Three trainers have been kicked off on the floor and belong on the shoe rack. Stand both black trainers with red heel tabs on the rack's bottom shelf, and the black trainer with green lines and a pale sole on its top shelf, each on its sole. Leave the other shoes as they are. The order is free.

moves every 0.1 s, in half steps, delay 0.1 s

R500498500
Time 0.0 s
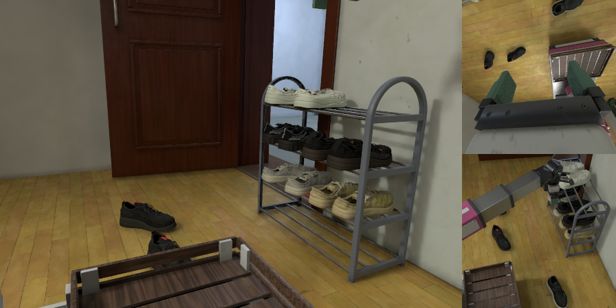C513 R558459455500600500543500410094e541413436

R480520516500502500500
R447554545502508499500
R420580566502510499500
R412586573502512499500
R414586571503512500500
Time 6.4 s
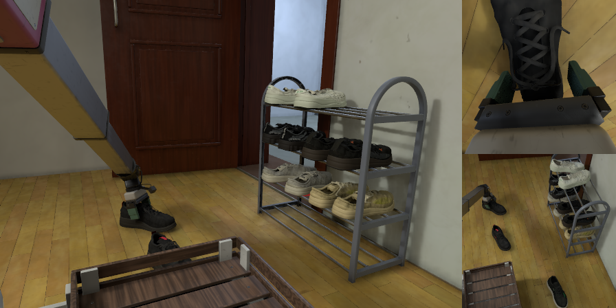C513 R403648586525597494474500403094e393588567

R500496500498500501460
R500496500498500501460
R500496500500500500490
R500496500500500500490
R500496500500500500490
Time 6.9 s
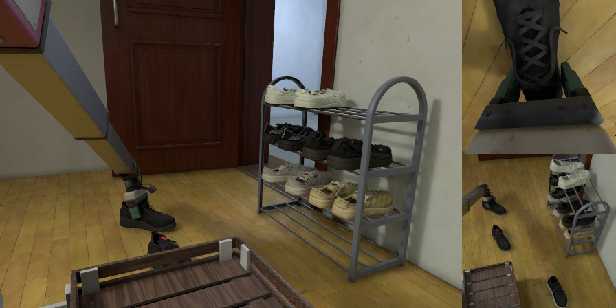C513 R403648586525597493474500403069e393588567

R502498499500500500490
R502498499500500500490
R500498500500500500490
R500498500500500500490
R500498500501500502490
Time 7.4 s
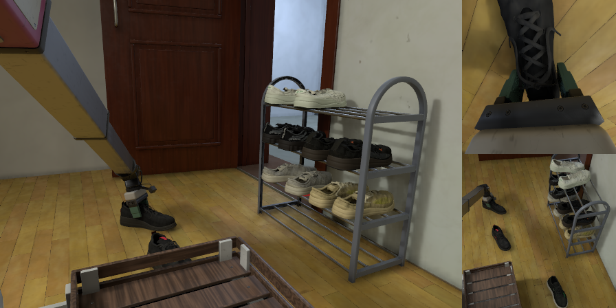C513 R403648586525597493474500403059e393588567

R500498500501500502490
R500498500500500500490
R500498500500500500490
R500498500500500500490
R500498500500500500490
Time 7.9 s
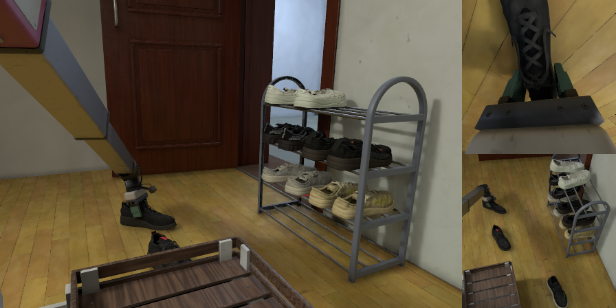C513 R403648586525597493474500403050e393588567

R501498502500500500490
R501498502500500500490
R501498502502500499490
R500494500
R500476500
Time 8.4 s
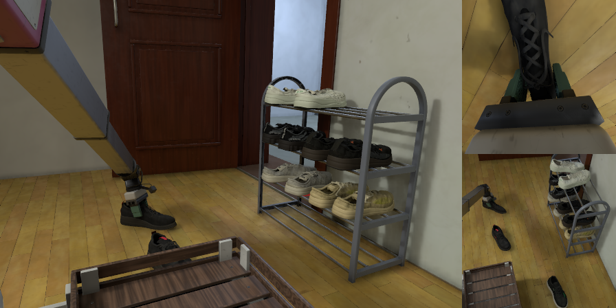C513 R403648586525597493474499403046e393588567

R500452500
R500422500
R500404500
R500394500
R503394498498496501500
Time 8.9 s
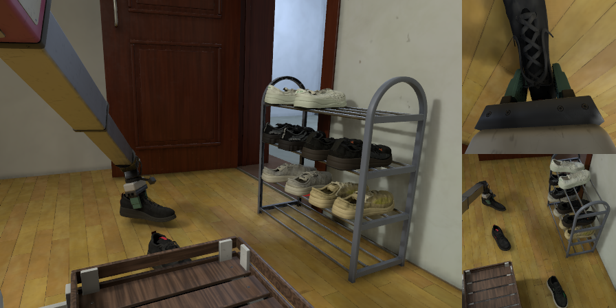C513 R403636586525597493474500403046e393577566

R506394488499486506500
R511400476502472512500
R517426461504458517500
R523450451502446522500
R524468443499442521500
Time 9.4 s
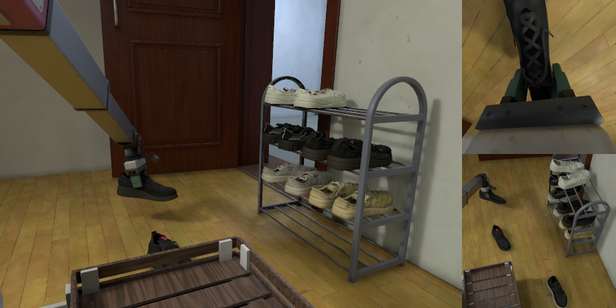C513 R405612581519598498491500400046e398554559

R524468443496440521500
R524468443493440521500
R522466441492440522500
R524468440489440522500
R527468440488440520500
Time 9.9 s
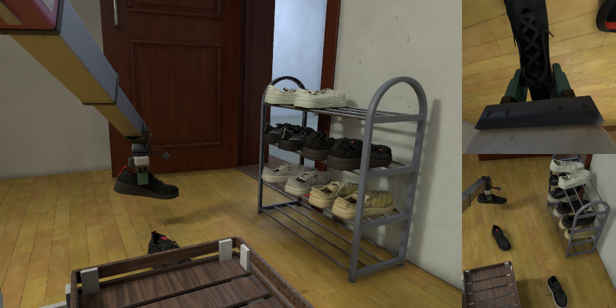C513 R411605567500600499542499409046e412546544

R525468439485440517500
R527466438484440515500
R527466438480440513500
R528466439479440512500
R528466439479440509500
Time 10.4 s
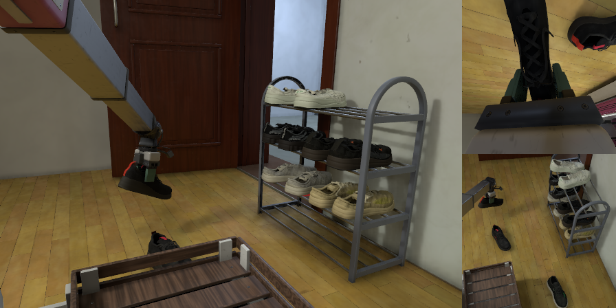C513 R417598551489598482582499443046e423540537

R530466438478440507500
R531466437477440506500
R533466438477442503500
R534466440477442500500
R534464440476440499500
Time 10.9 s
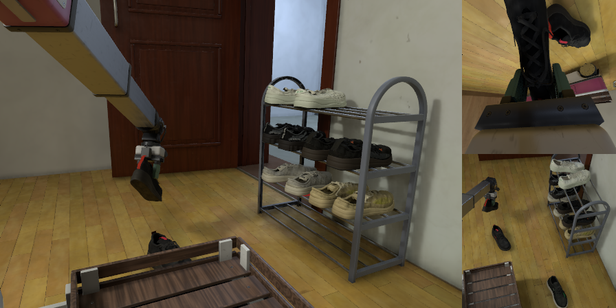C513 R425591536498591459600499492046e426536532

R534464440476440496500
R535464441477440493500
R535466441480440491500
R535468444478440489500
R533476445482442487500
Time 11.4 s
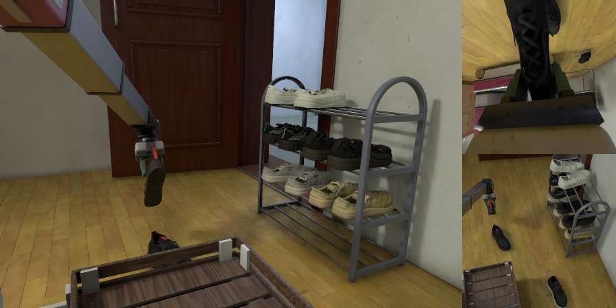C513 R434583521526581448590498543046e421533523

R531490452484448487500
R522524467490464490500
R509550485
R502544499499496498500
hold
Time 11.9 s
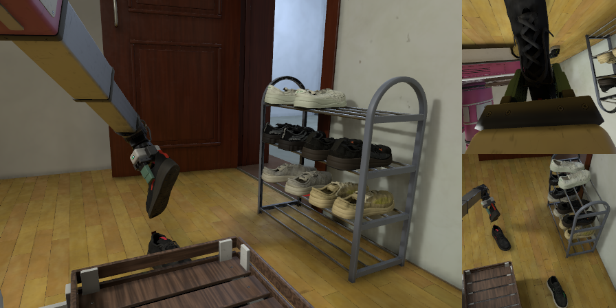C513 R440586511551572453569498573046e416539511

hold
hold
hold
R509510483495508497500
R519522469491516495500
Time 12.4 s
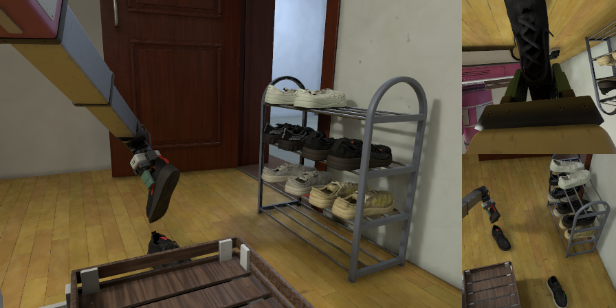C513 R440588511551572453568498573046e415541511

R521532465491518495500
R517530473492514496500
R510528484496508498500
R503522495
R499522498
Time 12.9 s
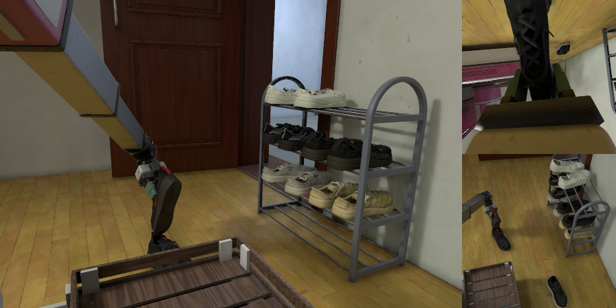C513 R444597504548567443576500565046e421551510

R498520501
R495514509
R488506520501502502500
R480500529505502503500
R475500536508504507500
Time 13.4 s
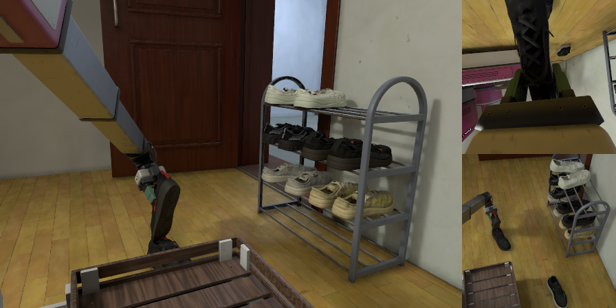C513 R442600506547567443577501564046e420555511

R472502542509504505500
R472502548511506507500
R469504558513508507500
R470506568516512508490
R469508573514512504490
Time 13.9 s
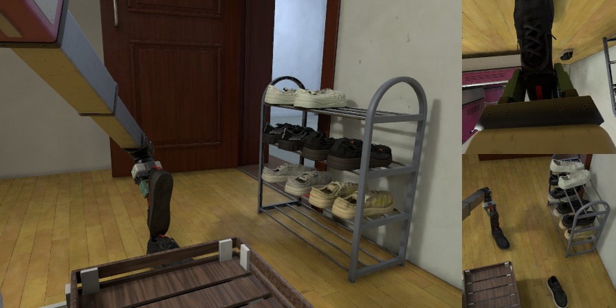C513 R435599517541571443580502560053e416553521

R469508573512512503490
R466508573512510503490
R465506574514508504490
R463506576515508506490
R465506574514506504490
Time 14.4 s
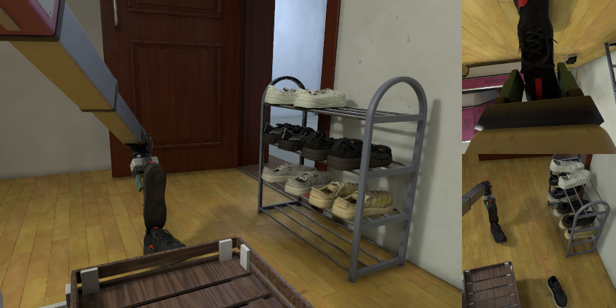C513 R426599535534575443585501552061e412552538

R462506571512506503490
R458504569510504500490
R454502565510504497490
R455496556509504493490
R474470528509502495490
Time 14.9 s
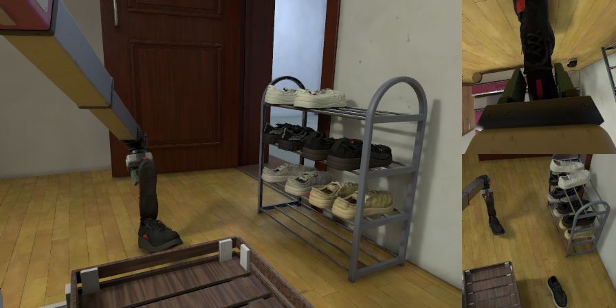C513 R416600551533577446587496548051e403552553

R494440499506500498490
R508416481504500502490
R511418481501500502490
R508446488500500500490
R503478495500500500490
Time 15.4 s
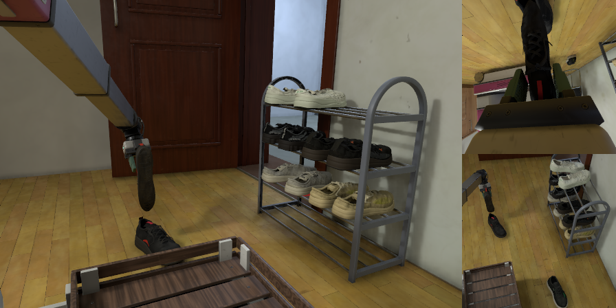C513 R415586551534579449588493548046e401539553

hold
hold
R545492467499500498500
R588490430497498500500
R614490406
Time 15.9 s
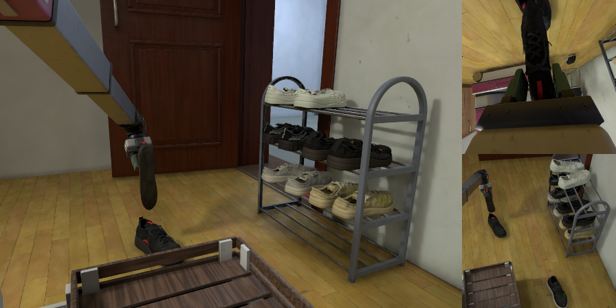C513 R421585547534579449588493548045e403536550

R611492409497498500500
R613492410
R613490410497498500500
R610488410
R613490410497498500500
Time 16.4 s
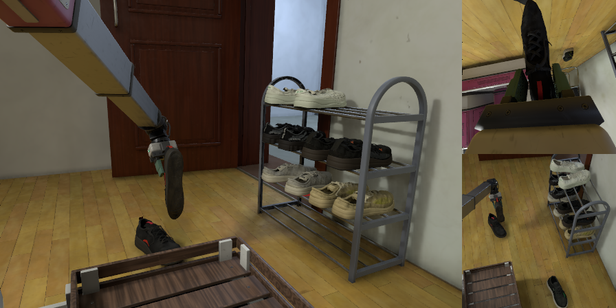C513 R449583524534578448587495549045e429535528

R611490409497498500500
R613492410497498500500
R610490410497498500500
R611490411497498500500
R611490411497498500500
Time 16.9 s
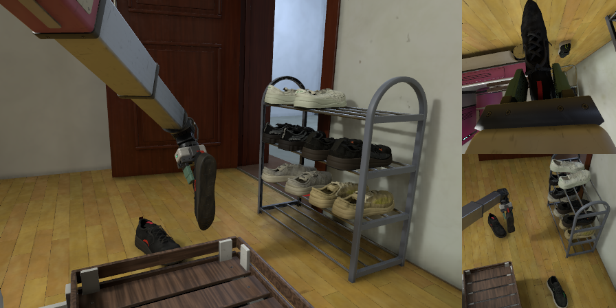C513 R477582501535578448586496551045e454533506

R611490411497498500500
R611492411497498500500
R611492411497498500500
R611492411497498500500
R611490411497498500500
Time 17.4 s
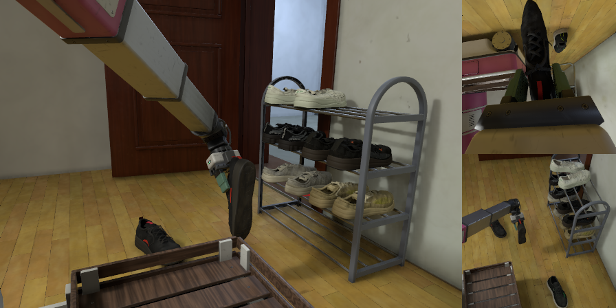C513 R505581479535577447585497552045e479532485

R613490410
R613490410497498500500
R611490411497496500500
R612490413
R614492412
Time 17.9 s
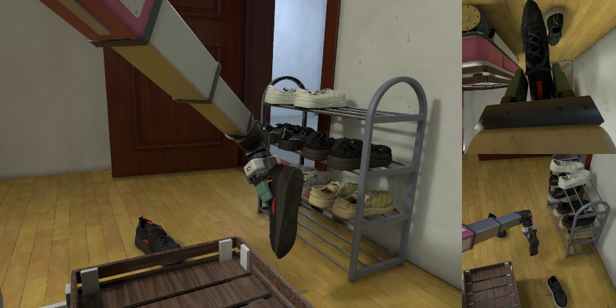C513 R533580456535577447584499554045e503531464

R613492410497498500500
R611492411
R611492411497498500500
R612492413497498500500
R611494414
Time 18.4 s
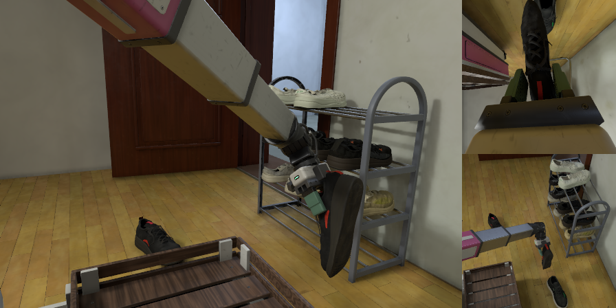C513 R561579433536576446584500555045e528529444

R601508422499498498500
R584526433499498498500
R553548460
R523558484
R504544502
